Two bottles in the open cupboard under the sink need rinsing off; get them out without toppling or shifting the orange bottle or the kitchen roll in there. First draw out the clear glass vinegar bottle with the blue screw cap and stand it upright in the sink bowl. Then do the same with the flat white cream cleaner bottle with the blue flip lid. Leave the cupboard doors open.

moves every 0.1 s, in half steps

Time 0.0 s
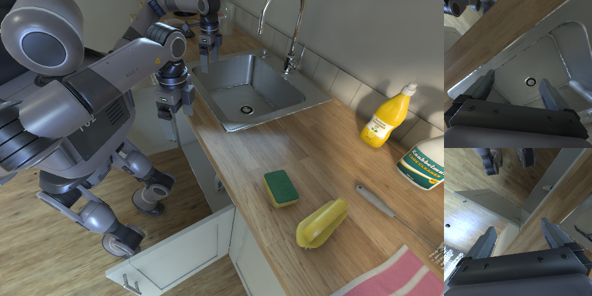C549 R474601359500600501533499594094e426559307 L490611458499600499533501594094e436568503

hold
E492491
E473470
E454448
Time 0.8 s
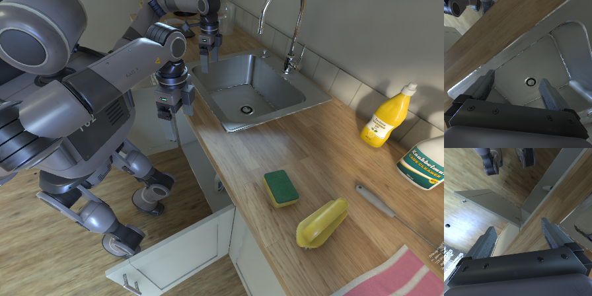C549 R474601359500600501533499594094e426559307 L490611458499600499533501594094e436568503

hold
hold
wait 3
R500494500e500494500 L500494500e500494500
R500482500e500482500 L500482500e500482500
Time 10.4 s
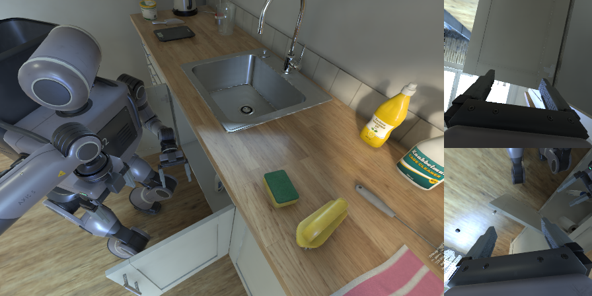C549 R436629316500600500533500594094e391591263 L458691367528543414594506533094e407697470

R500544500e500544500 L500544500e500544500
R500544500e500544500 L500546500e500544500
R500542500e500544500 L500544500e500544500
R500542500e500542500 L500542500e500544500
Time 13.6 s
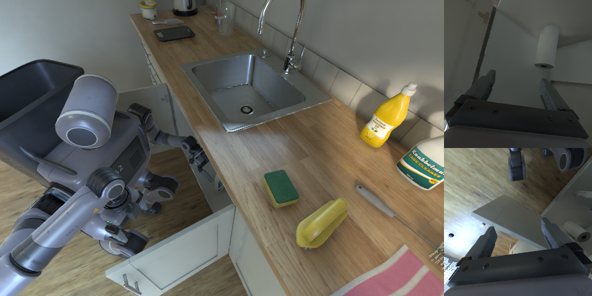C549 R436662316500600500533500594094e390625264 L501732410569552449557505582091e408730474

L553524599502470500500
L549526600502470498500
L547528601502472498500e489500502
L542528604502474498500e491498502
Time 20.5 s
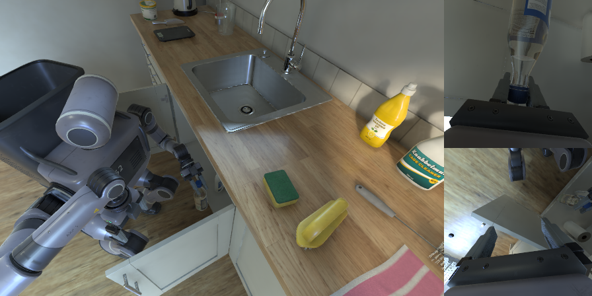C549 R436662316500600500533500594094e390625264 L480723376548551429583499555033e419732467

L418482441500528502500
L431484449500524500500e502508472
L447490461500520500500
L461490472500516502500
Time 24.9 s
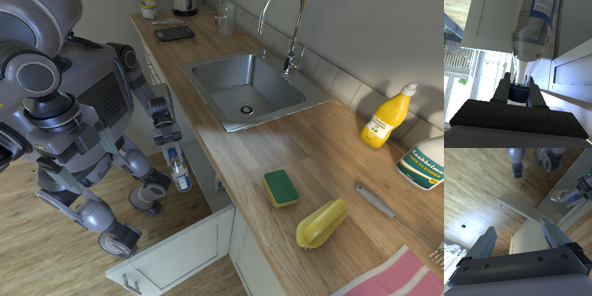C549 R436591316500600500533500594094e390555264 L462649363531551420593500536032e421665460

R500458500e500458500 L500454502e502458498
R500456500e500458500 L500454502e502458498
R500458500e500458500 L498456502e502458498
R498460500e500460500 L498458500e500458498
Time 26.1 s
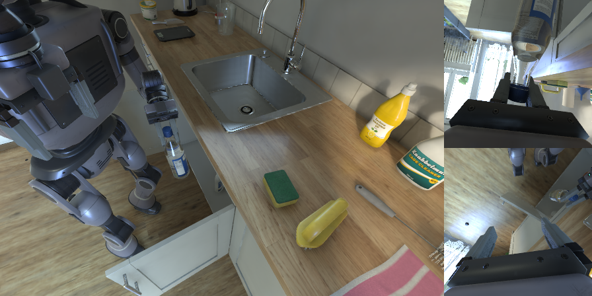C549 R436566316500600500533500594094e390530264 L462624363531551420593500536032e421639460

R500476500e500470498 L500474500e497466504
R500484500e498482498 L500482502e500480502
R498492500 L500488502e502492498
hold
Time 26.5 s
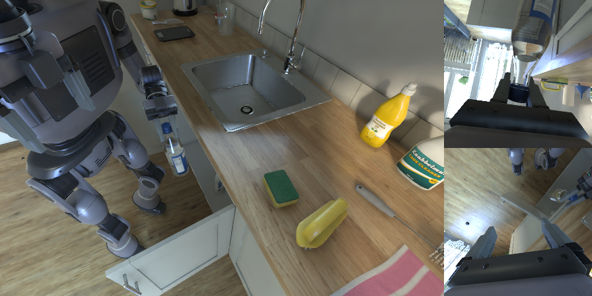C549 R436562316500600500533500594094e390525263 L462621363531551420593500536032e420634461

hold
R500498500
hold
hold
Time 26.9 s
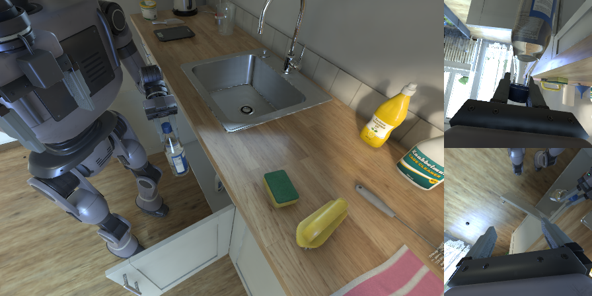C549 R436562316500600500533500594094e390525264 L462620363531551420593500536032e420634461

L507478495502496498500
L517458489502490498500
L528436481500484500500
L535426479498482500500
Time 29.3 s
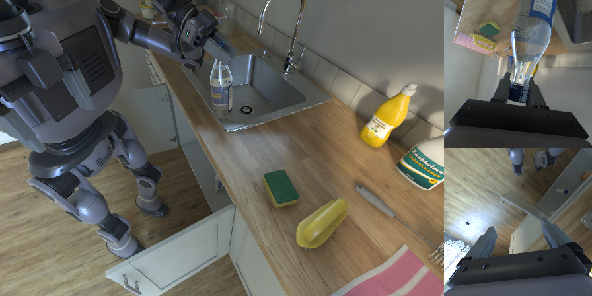C549 R436562316500600500533500594094e390525263 L509569393578551464541500591032e474597457

L559514592502486500500e470500590
L562518586502488500500e465510574
L565524583502488498500e462508568
L568530579500490500500e460510557
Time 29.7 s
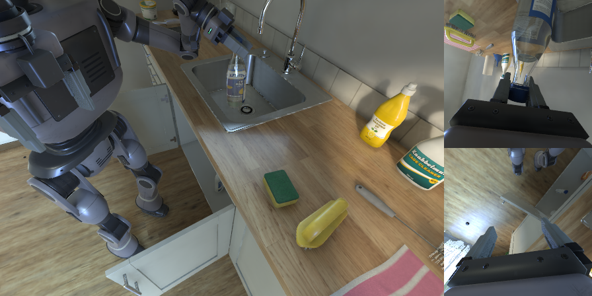C549 R436562316500600500533500594094e390525264 L523574410581551472533500594032e466598475

L571534574500492500500e461520539
L572540568500494500500e466522526
L574546560
L575550554502498498500
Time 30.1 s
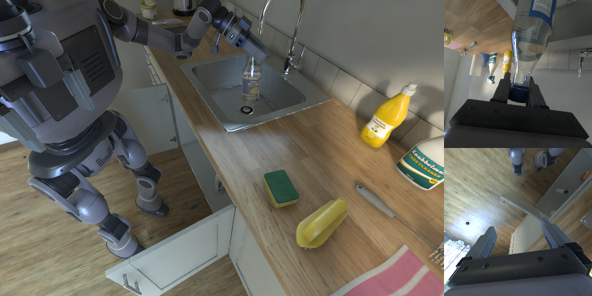C549 R436562316500600500533500594094e390525263 L539583424582551475529500596032e459601481

L572556549
L570560545
L567566542
L562572537
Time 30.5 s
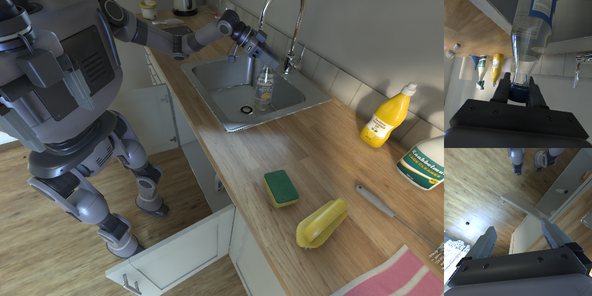C549 R436562316500600500533500594094e390525263 L554597434583551476528500596032e456604483

L552578533
L544580525500500500500
L531576519
L520564510
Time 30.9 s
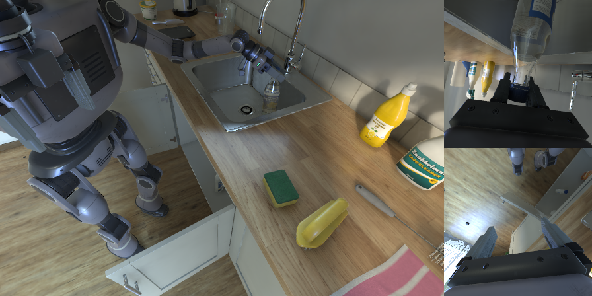C549 R436562316500600500533500594094e390525264 L564614441583551476528500596032e455607481

L510550502500500500500
L504536499
L502530498
L500526500
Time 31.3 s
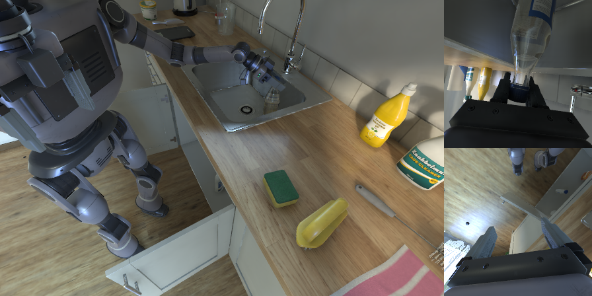C549 R436562316500600500533500594094e390525264 L566624441583551476528500596032e454609479

L498518500
L496506499
hold
L498504500
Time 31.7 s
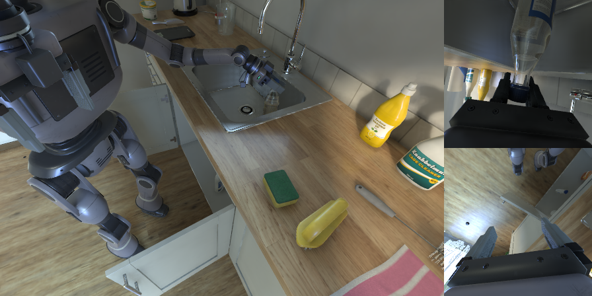C549 R436562316500600500533500594094e390525264 L566626441583550476528500596032e453610479

hold
L500508500500500502540
L500508500500500502540
L500508500500500502540
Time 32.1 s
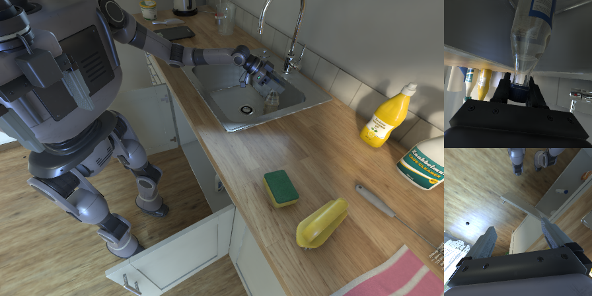C549 R436562316500600500533500594094e390525264 L566626441583550476528500596032e453610479

L500508500500500502540
L498508500500500502540
L500500498500500500520
hold
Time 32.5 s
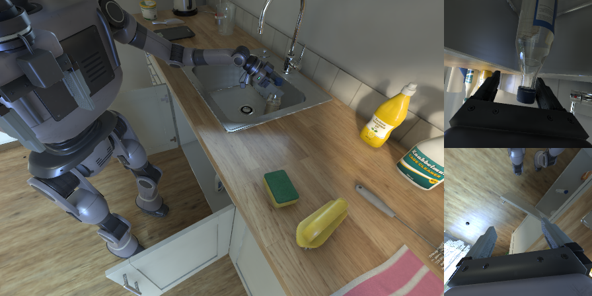C549 R436562316500600500533500594094e390525264 L566627441583551476528500596072e453610479

hold
L491492502
L474476505
L453464509500502500500
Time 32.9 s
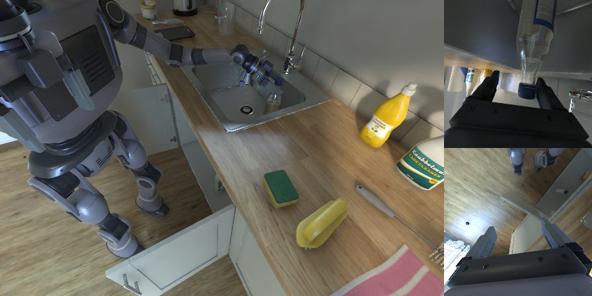C549 R436562316500600500533500594094e390525264 L564624442583551476528500596076e452610480

L437460508498504500500
L424460501496508501500
L412458492496514501500
L404458481493518503503
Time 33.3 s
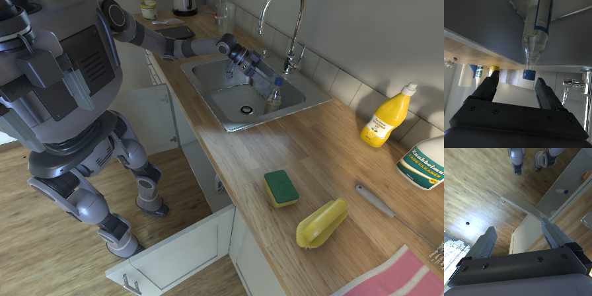C549 R436562316500600500533500594094e390525264 L548616443581551470533502594076e442607491

L400460470491522504500
L400466457489528506500
L402472448488532508500
L404478440488534508500
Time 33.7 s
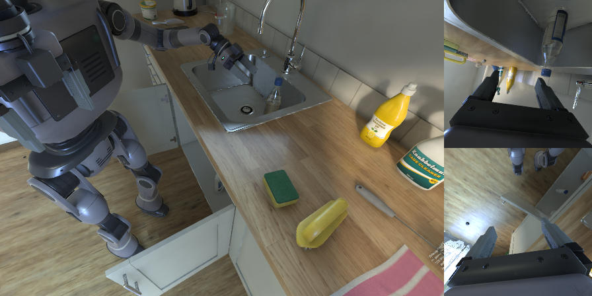C549 R436562316500600500533500594094e390525264 L528609435572551453549510586076e432602501

L403482435486536507500
L406486432485534505504
L406488432483530503500
L408492430480528500500
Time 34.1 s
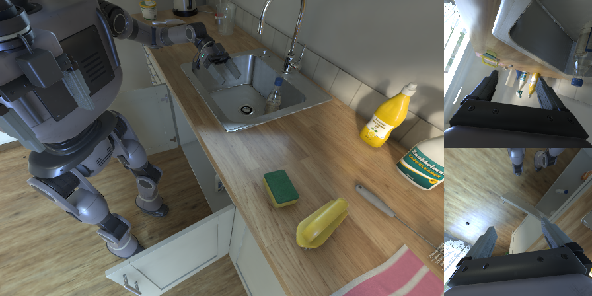C549 R436562316500600500533500594094e390525264 L508605422557547433567520571080e425602503

L408496428478524496500
L411502427475520491500
L415508428472516488500
L421514429470512486500
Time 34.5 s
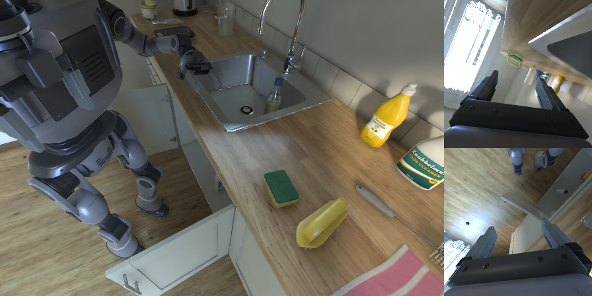C549 R436562316500600500533500594094e390525264 L489605408549531418578528557080e412610499

L423522427475510483500
L427530426482508480503e433538456
L434538425490506478500e444534454
L442546425498504477500
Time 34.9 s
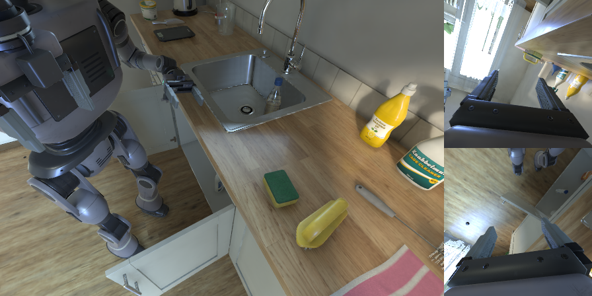C549 R436562316500600500533500594094e390525264 L474611393547512413584524549080e398619490

L448552426505502476500
L454552434507500477500
L462548443510500480500
L472540456511500484500
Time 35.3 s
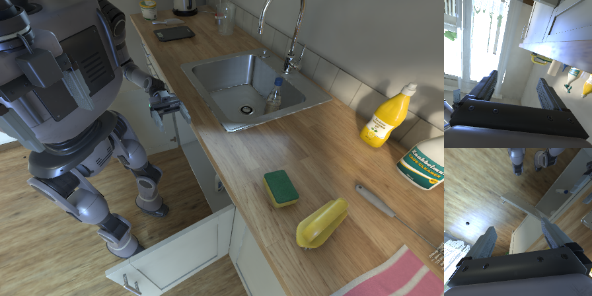C549 R436562316500600500533500594094e390525264 L464621379549508413587507549083e390624481

L482530466509500487500
L490520480506500493500
L496510491
hold
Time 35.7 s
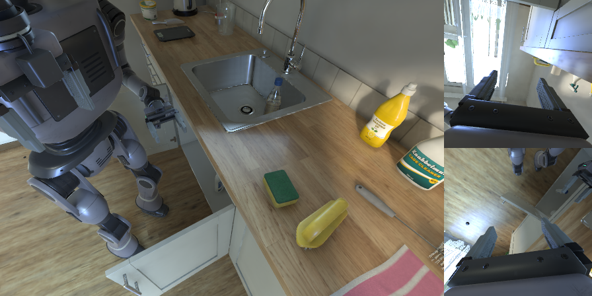C549 R436562316500600500533500594094e390525264 L462625374550509414587500550083e388625476

hold
hold
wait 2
R500504500 L500504500e498504498
R500512500e500512500 L500512500e498512498
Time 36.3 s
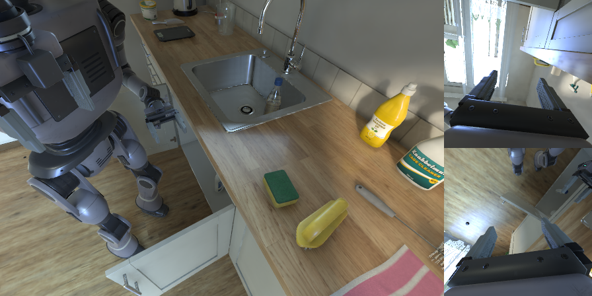C549 R436563316500600500533500594094e390525264 L462626374549509414587500550083e388626476

R500522500e500524500 L500524500e498522500
R500532500e500532500 L500532500e500532500
R500540500e500540500 L500540500e500540500
R500546500e500544500 L500546500e502544502
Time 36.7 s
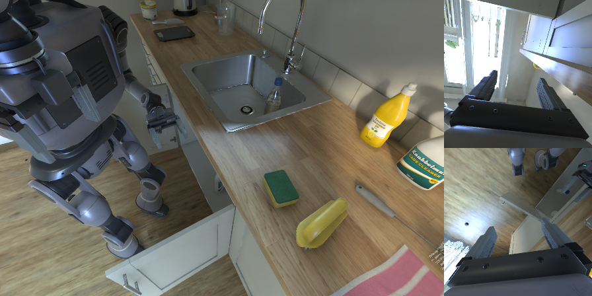C549 R436570316500600500533500594094e391531263 L462633374549509414587500550083e388632476

R500554500e500548498 L500554500e505544505
R500552500e500548498 L500552500e505542505
R500546500e500544498 L500546500e502542502
R500542500e500542500 L500542500e500542500
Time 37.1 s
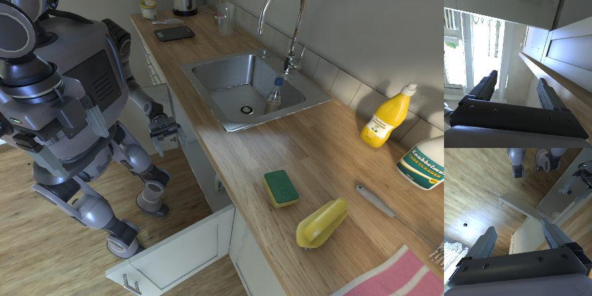C549 R436580316500600500533500594094e391541263 L462644374549509414587500550083e389641477

R500542500e500542500 L500542500e500542500
R500540500e500542500 L500540500e498542500
R500542500e500542500 L500542500e500542500
R500542500e500542500 L500542500e498542500
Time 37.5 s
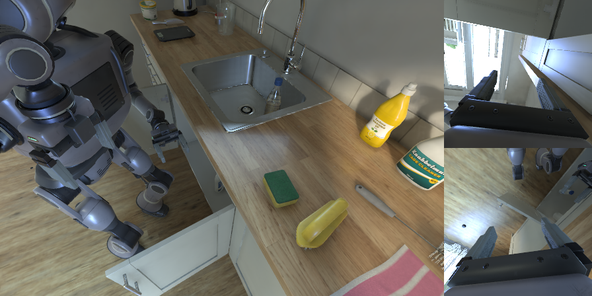C549 R436589316500600500533500594094e391550263 L462653374549509414587500550083e389649477

R500540500e500542500 L500540500e498542500
R500542500e500542500 L500542500e500542500
R500542500e500542500 L500542500e500542500
R500540500e500542500 L500542500e500542500
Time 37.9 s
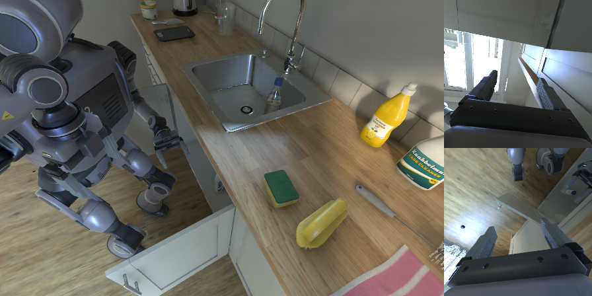C549 R436598316500600500533500594094e391559263 L462661374549509414587500550083e389658477

R500542500e500542500 L500542500e500542500
R500542500e500542500 L500542500e500542500
R500540500e500540500 L500540500e498542500
R500540500e500542500 L500540500e500542500
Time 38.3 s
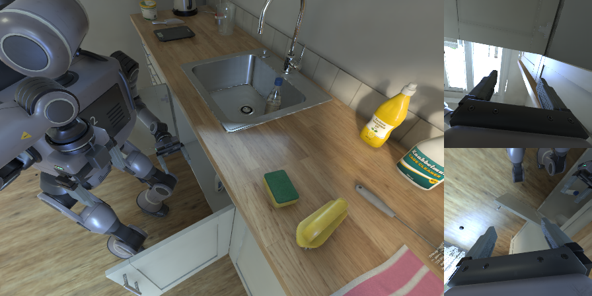C549 R436607316500600500533500594094e391567263 L462670374549509414587500550083e389667477

R500542500e500542500 L500542500e500542500
R500544500e500542500 L500544500e500542500
R500542500e498542500 L500542500e500542500
R500542500e500542500 L500542500e500542500
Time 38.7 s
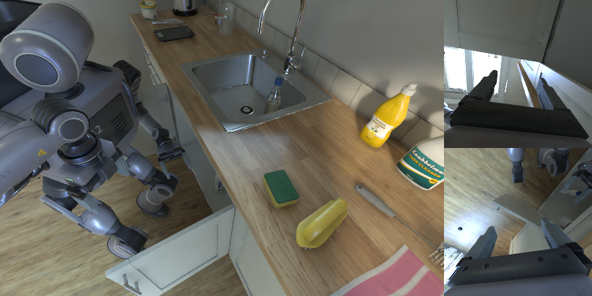C549 R436616316500600500533500594094e391576263 L462679374549509414587500550083e389676477

R500540500e500542500 L500538500e498542500
R500540500e500542500 L500540500e498542500
R500540500e500542500 L500542500e498542500
R500542500e500542500 L500542500e500542500
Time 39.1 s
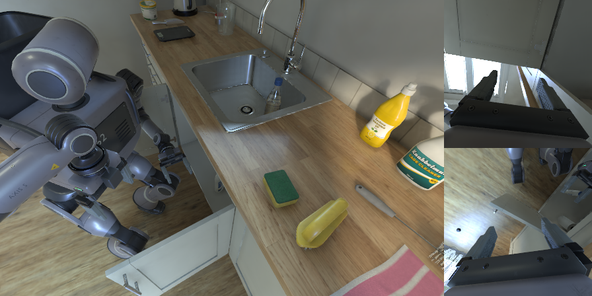C549 R436624316500600500533500594094e391585263 L462687374549509414587500550083e389685477

R500538500e500540502 L500536500e496542497
R500530500e499536504 L500528500e493544493
R500518500e500526502 L500520500e493532494
R500508500 L500510500e496514497
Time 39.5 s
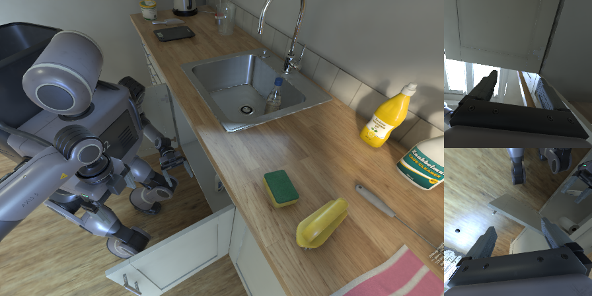C549 R436629316500600500533500594094e391592264 L462692374550509414587500550083e388693476

hold
hold
hold
hold
L511516515505498503503
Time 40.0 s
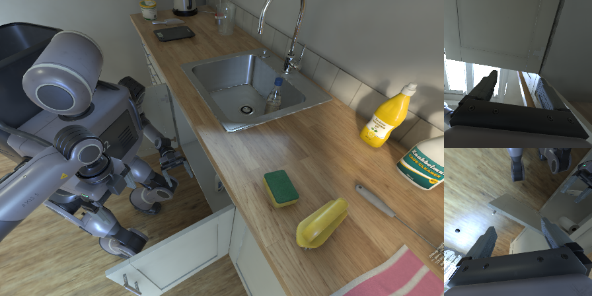C549 R436629316500600500533500594094e391593264 L462693374550509414587500550083e388693476

L523532529511496506500
L536548544514492509500
L544558554516490511505
L550570565520488512500
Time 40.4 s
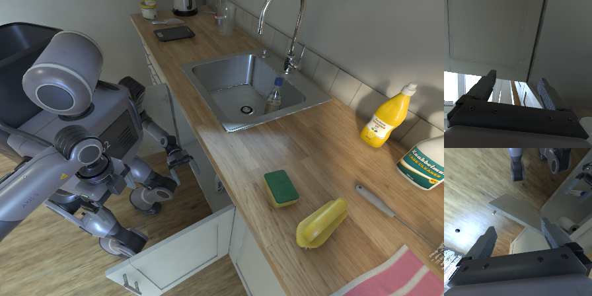C549 R436629316500600500533500594094e391593264 L470703383553522418584500554088e389692479

L553574572522488515500
L552576576523488517500e511500508
L552574578523486517500e511502504
L549574579521486517500e515500507
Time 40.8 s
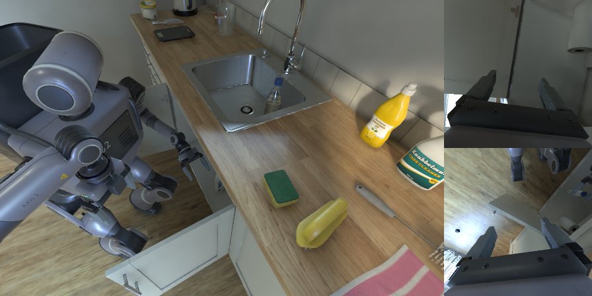C549 R436629316500600500533500594094e391593264 L480719399556541428579500562088e392691482

L549574581519486516503
L546574585519486516500
L539570588517486516500
L533568590516488513500
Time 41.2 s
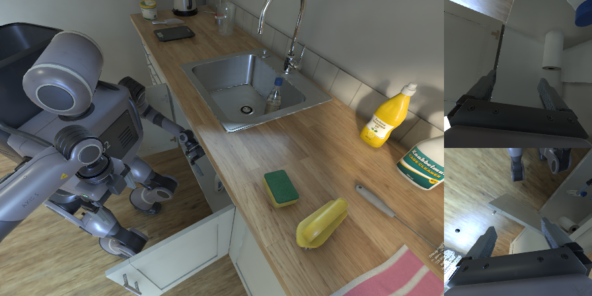C549 R436629316500600500533500594094e391593264 L489734416557556439573500569090e397690486

L528564595514488513503
L517558599510488510500e512476531
L506552601507488507500
L504552593505490505500
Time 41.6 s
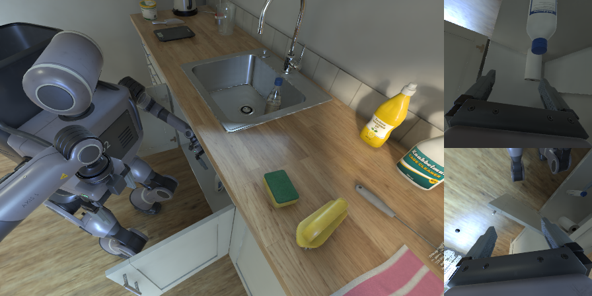C549 R436629316500600500533500594094e391593264 L493746437557563448567501574091e401684493

L509552577504490503500
L518554551504492503500
L527554526
L530544504502498500500
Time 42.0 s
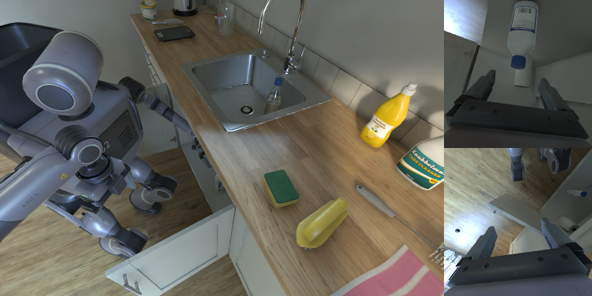C549 R436629316500600500533500594094e391593264 L497757446559565452564500577091e407682495

L522532494
L512516492
hold
L500502500
hold
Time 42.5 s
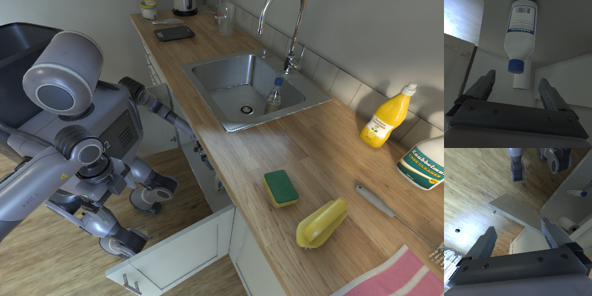C549 R436629316500600500533500594094e391593264 L499761445559565452563500577091e410686492

hold
L507512487
L513526474500500500486
L521536467
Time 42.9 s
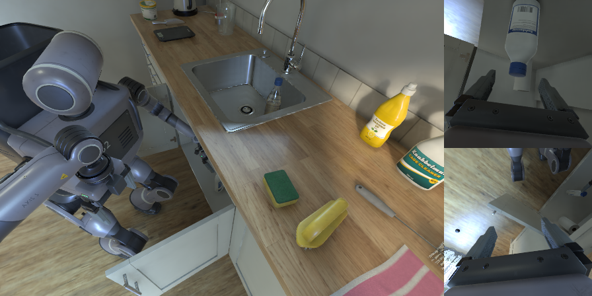C549 R436629316500600500533500594094e391593264 L501764441559565452563500577091e412688489

L524536470500498500475
L523530476
L518522483
L510512492
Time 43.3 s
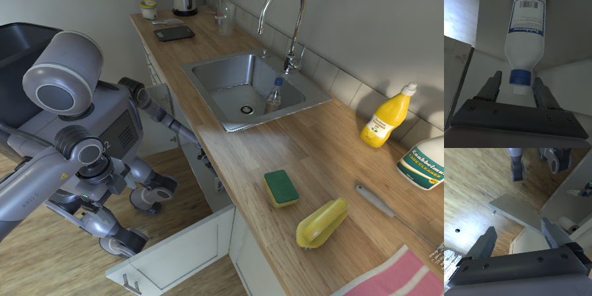C549 R436629316500600500533500594094e391593264 L505770436559565452563500578066e416693482

hold
L500502502
L500500502500500500460
L500500500500500500460
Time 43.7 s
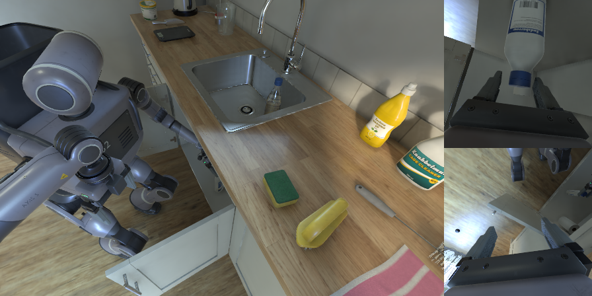C549 R436629316500600500533500594094e391593264 L505770436559565452563500578066e417693481

L500500500500500500460
hold
L500500500500500500460
L500500500500500500490
L500500500500500500490
L500500500500500500490
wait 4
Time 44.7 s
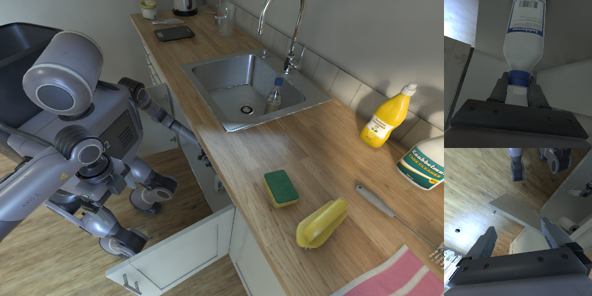C549 R436629316500600500533500594094e391593264 L506770436559565452563500578039e417693481

L498486500500502500500
L495472497
L491452492500504500500
L481438482500510498500
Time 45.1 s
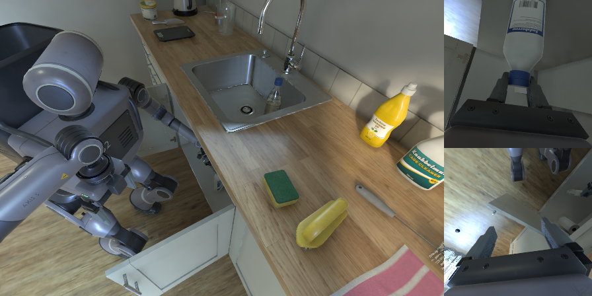C549 R436630316500600500533500594094e391593264 L504766436558566452564500577039e416691485

L468432465498518498500
L456432444498526498500
L445438428498532500500
L439444418498536500500e493488513
